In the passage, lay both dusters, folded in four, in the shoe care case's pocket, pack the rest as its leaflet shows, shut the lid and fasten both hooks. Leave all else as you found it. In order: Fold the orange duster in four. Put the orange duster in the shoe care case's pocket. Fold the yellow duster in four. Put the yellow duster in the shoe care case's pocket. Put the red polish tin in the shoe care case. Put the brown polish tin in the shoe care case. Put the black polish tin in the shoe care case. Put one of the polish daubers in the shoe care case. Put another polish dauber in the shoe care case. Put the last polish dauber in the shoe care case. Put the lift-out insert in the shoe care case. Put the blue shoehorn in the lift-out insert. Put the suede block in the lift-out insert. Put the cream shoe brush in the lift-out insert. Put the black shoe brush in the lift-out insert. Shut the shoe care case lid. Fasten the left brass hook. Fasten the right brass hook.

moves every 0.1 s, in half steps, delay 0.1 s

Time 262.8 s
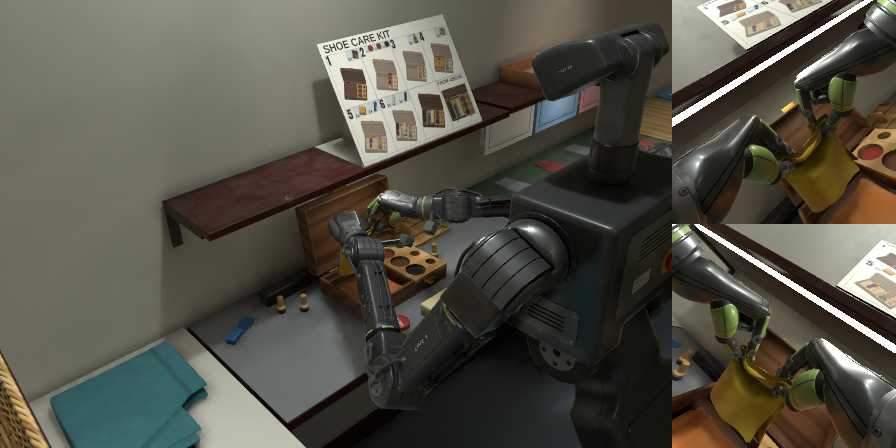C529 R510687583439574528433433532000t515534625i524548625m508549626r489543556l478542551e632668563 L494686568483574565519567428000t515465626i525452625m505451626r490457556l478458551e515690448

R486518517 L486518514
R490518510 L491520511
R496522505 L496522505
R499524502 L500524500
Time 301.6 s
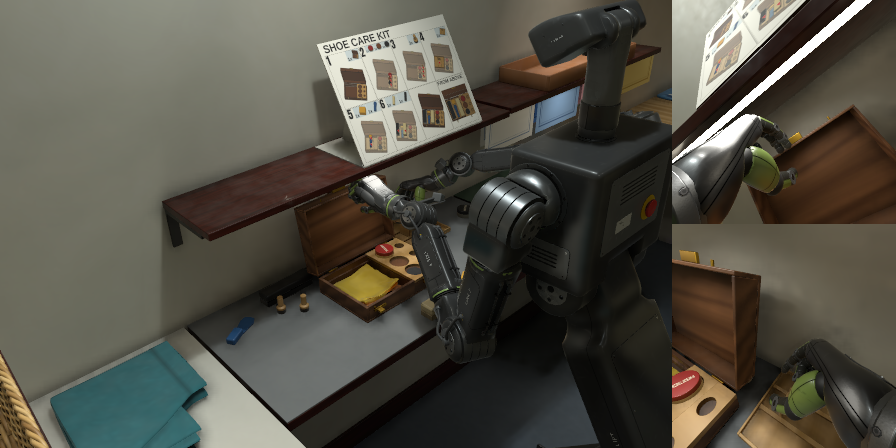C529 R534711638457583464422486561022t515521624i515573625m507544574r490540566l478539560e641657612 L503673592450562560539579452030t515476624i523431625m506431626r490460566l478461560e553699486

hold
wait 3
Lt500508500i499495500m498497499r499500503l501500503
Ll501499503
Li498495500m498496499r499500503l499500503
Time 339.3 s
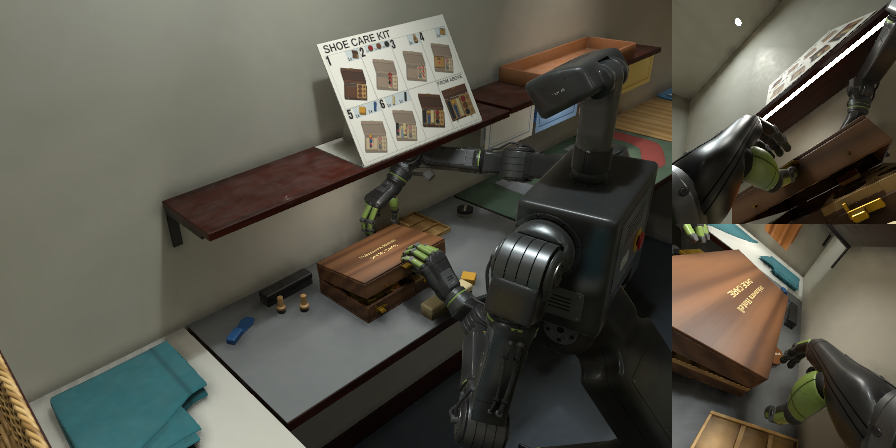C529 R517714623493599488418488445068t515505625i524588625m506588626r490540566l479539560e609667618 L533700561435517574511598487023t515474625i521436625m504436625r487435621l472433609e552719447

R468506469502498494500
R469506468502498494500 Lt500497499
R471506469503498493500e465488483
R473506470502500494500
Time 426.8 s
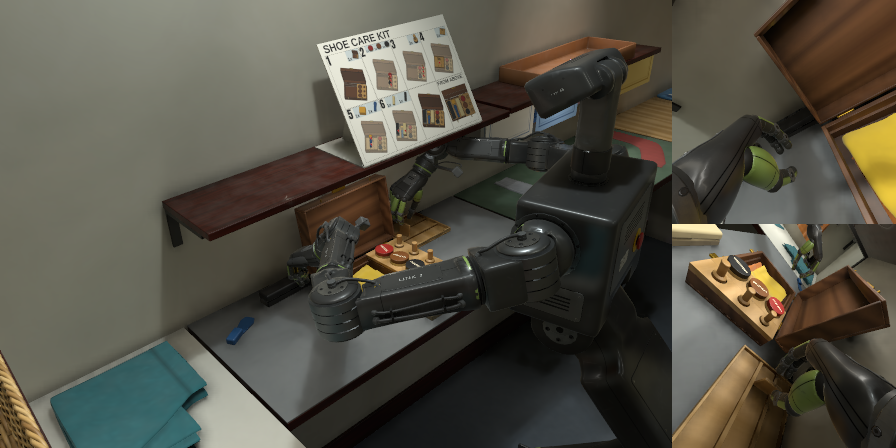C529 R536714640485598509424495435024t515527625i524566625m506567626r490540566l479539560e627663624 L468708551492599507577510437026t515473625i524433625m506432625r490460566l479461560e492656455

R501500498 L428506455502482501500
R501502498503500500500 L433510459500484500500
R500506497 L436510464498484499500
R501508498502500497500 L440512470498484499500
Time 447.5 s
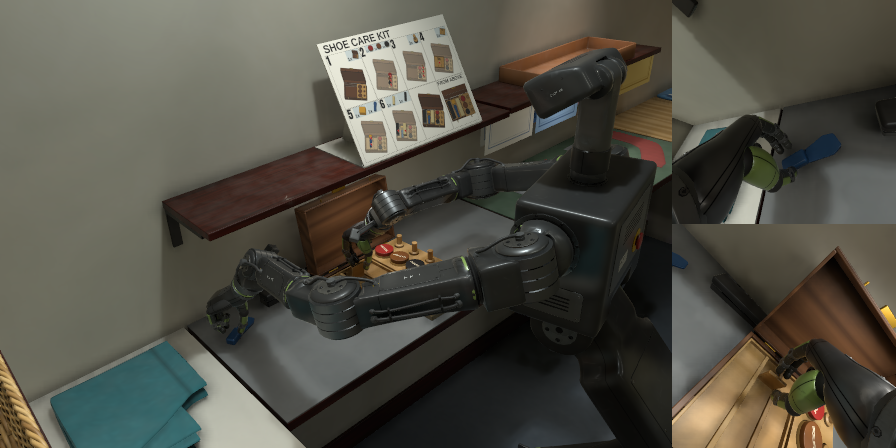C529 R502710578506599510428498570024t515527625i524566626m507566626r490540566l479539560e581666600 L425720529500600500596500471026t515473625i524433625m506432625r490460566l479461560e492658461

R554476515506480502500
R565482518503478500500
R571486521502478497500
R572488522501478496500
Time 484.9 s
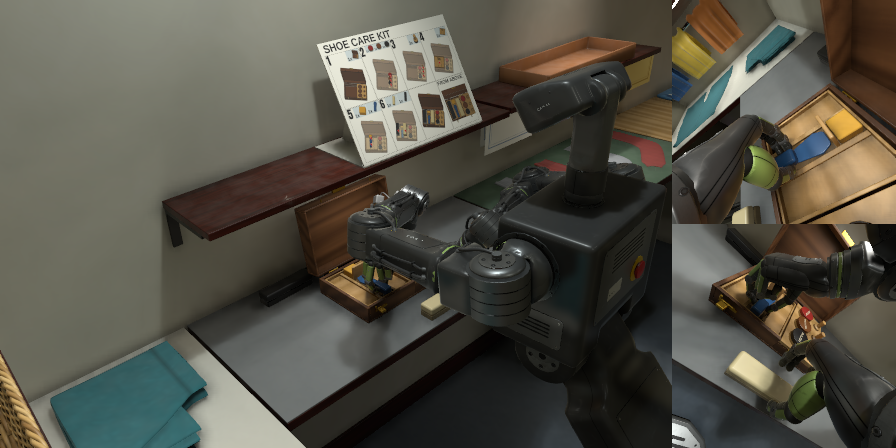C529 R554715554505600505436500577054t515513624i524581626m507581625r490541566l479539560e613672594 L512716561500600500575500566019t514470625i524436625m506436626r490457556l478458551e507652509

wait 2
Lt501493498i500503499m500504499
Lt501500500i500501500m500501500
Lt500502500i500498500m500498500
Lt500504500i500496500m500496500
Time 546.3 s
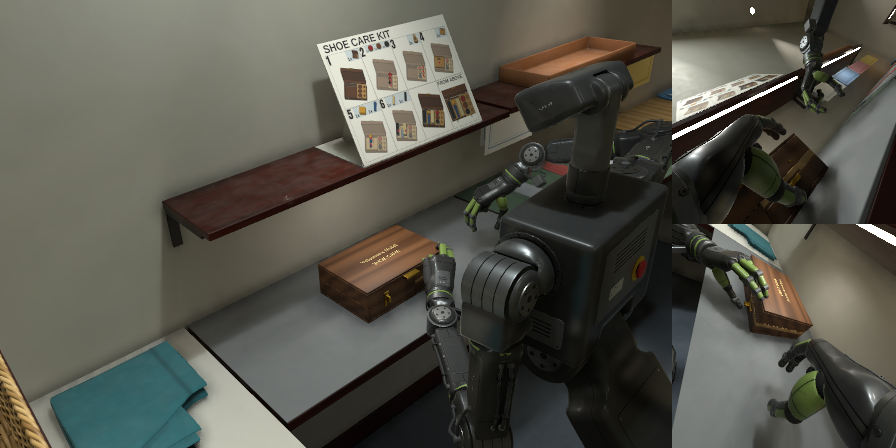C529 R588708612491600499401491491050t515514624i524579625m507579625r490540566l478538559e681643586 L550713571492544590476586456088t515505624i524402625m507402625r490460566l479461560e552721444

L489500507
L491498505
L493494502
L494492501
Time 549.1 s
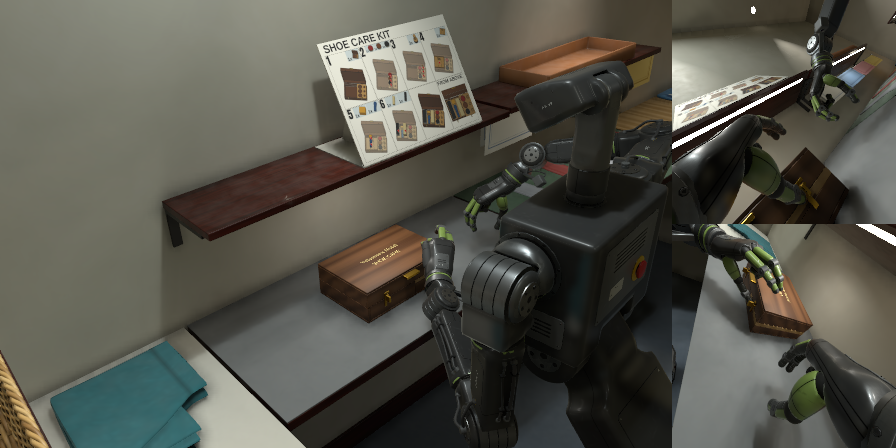C529 R588708612491600499401491491050t515514624i524579625m507579625r490540566l478538559e681643586 L550704575492544590476586456087t515504625i524402625m507402625r490460566l479461560e556721450

Lt501499500
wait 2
L501498498
L503498500
hold
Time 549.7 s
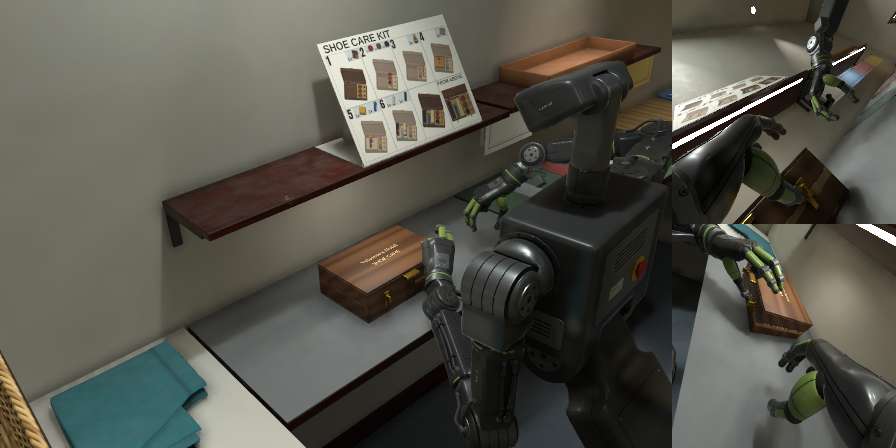C529 R588708612491600499401491491050t515514624i524579625m507579625r490540566l478538559e681643586 L550704575492544590476586456087t515504624i524402625m507402625r490460566l479461560e556721450

hold
Lt502499500
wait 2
L500498497
L498498496
L496498492500500500500t503499501
L497498488
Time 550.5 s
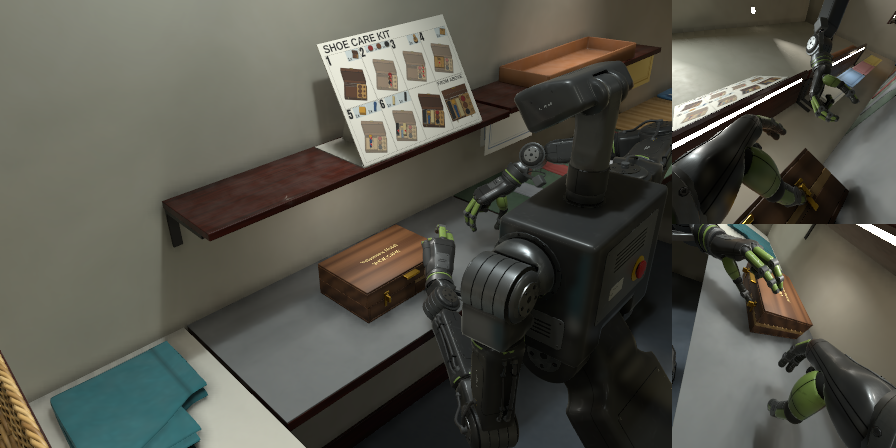C529 R588708612491600499401491491050t515514624i524579625m507579625r490540566l478538559e681643586 L550704575492544589476586456088t515505624i524402625m507402625r490460566l479461560e556721450

L499498482t501500501
L503496477t499500500
L502496471
L502494466498500499500t498500499
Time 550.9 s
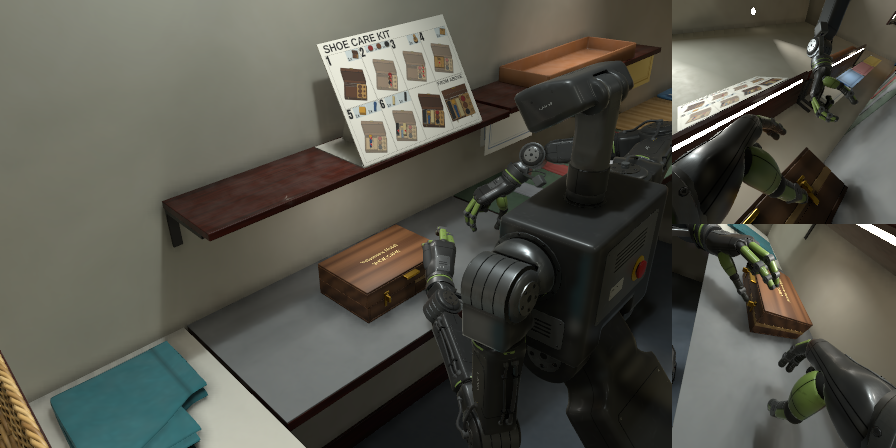C529 R588708612491600499401491491050t515514624i524579625m507579625r490540566l478538559e681643586 L550704572492544589476586455087t517504625i524402625m507402625r490460566l479461560e557721447

L491488460496502499500
L479484453493502497500e502498468
L468482447491500495500e482498462
L464478446491500495500e468496459
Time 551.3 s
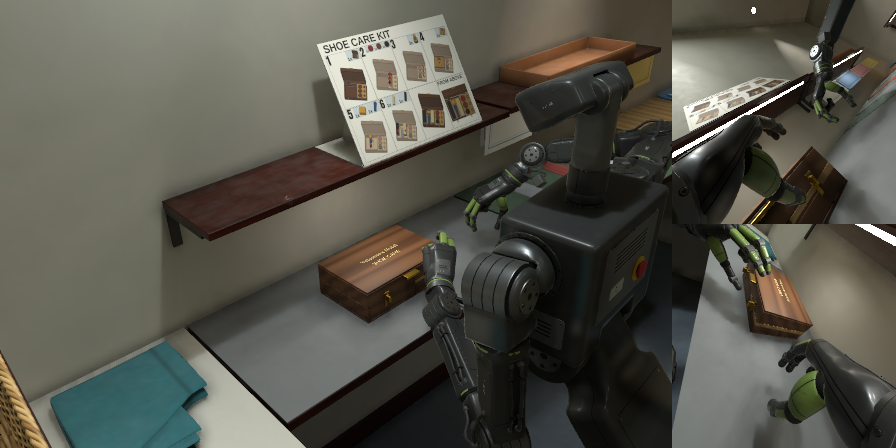C529 R588708612491600499401491491050t515514624i524579625m507579625r490540566l478538559e681643586 L548702563493547588477585453087t515504624i524402625m507402625r490460566l479461560e559721440

L462478444491502495500e458494459
L462478444491502495500e453492457
L457478445489500494500e458490459
L453480444491498493500e467488461
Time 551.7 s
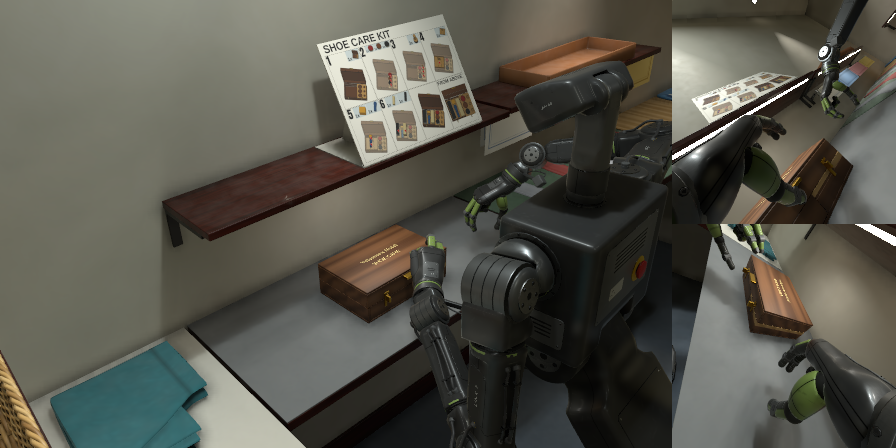C529 R588708611491600499401491491050t515514624i524579625m507579625r490540566l478538559e681644586 L541698551496554584479582447087t515504624i524402625m507402625r490460566l479461560e550720431

L445484443489496494500e471486459
L438486443489494494500e467482458
L435486443489494494500e464478456
L435488443490494497500e462474454
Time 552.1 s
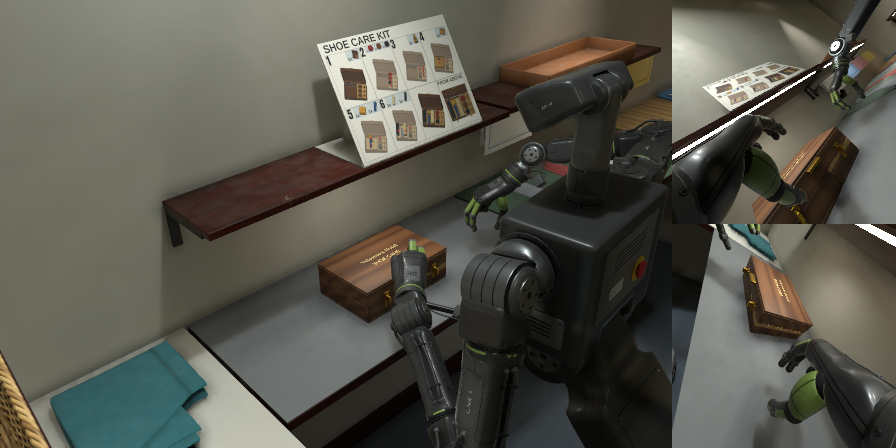C529 R588708611491600499401491491050t515514624i524579625m507579625r490540566l478538559e681643586 L529694539496560580485578440087t515504624i524402625m507402625r490460566l479461560e542716421

L434488442490494497500e462470452
L434488442489492494500e462466452
L435488443489492494500e463462450
L435488443489494494500e466460453
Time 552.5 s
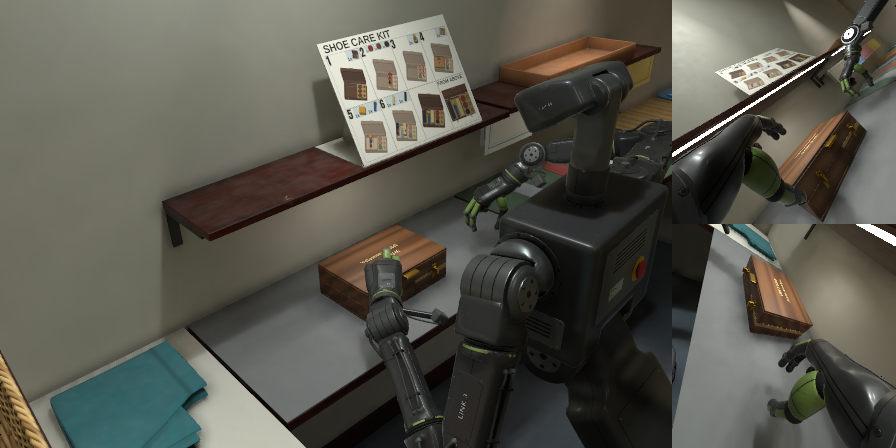C529 R588708611491600499401491491050t515514624i524579625m507579625r490540566l478538559e681643586 L515692526495567574490573433087t515504624i524402625m507402625r490460566l479461560e533710410

L438488446489494494500
L442490451490494497500
L458492463494496498500
L473494476496498499500
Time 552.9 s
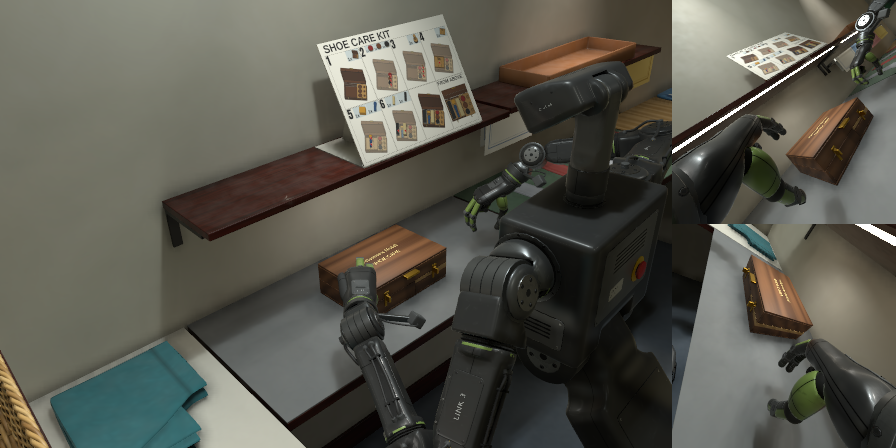C529 R588708611491600499401491491050t515514624i524579625m507579625r490540566l478538559e681644586 L502690515494573568496568427087t515504624i524402625m507402625r490460566l479461560e527701401

L486498489
hold
L500500500500498500500
hold
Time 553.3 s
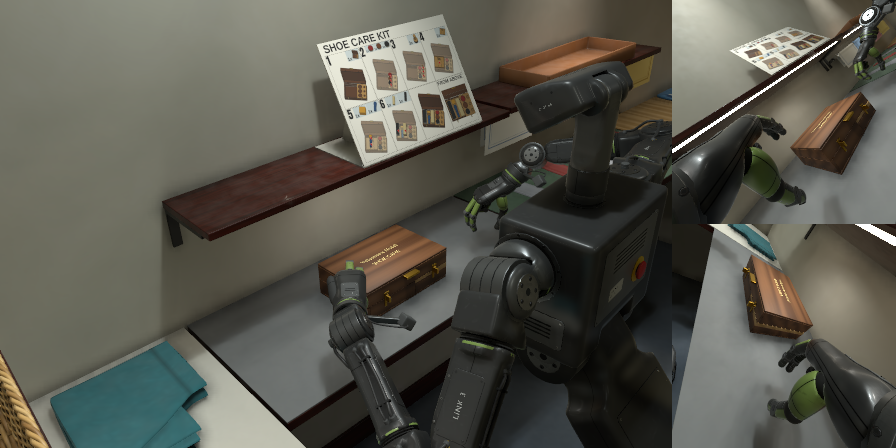C529 R588708611491600499401491491050t515514624i524579625m507579625r490540566l478538559e681644586 L498689512494574567497567425087t515504624i524402625m507402625r490460566l479461560e525698398

hold
hold
L498498499
hold
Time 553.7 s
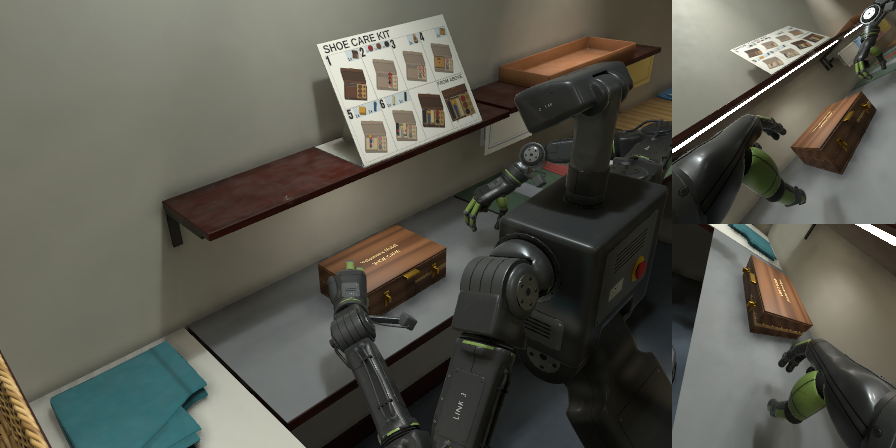C529 R588708611491600499401491491050t515514624i524579625m507579625r490540566l478538559e681644586 L498689512494574567498567425087t515504624i524402625m507402625r490460566l479461560e526699398

hold
hold
hold
hold
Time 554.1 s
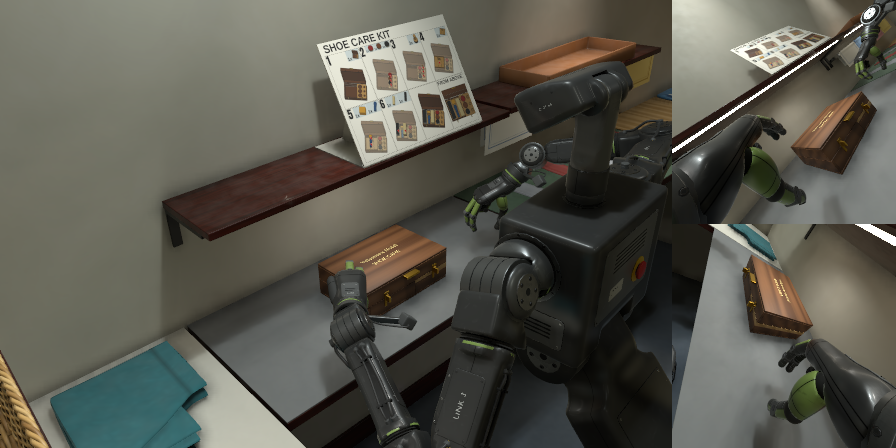C529 R588708611491600499401491491050t515514624i524579625m507579625r490540566l478538559e681644586 L498689512494574567498567425087t515504624i524402625m507402625r490460566l479461560e526699398

hold
hold
hold
hold
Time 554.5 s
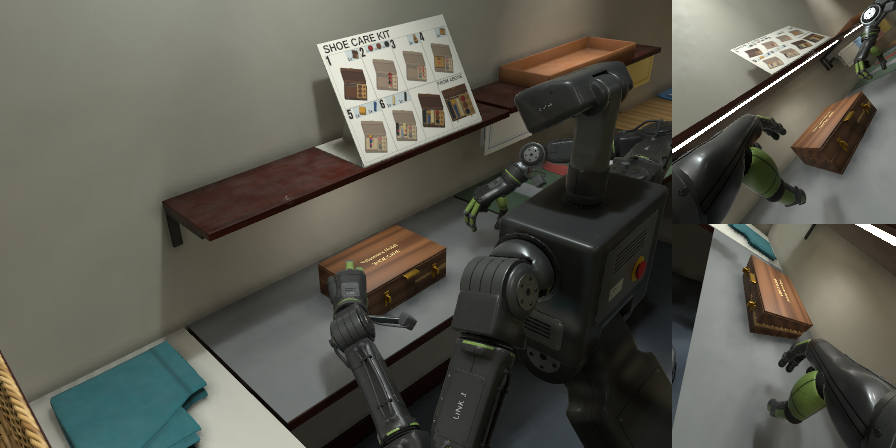C529 R588708611491600499401491491050t515514624i524579625m507579625r490540566l478538559e681644586 L498689512494574567498567425087t515504624i524402625m507402625r490460566l479461560e526699398

done
